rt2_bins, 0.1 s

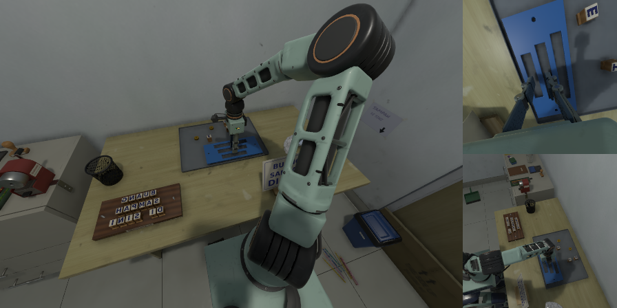R 494 -43 54, 0 0 -100, 100 -2 0, 28. Base. Camera -5 113 604, 63 -18 -76, -28 -96 0

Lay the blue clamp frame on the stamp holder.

0 128 128 125 128 128 128 203 128 128 128
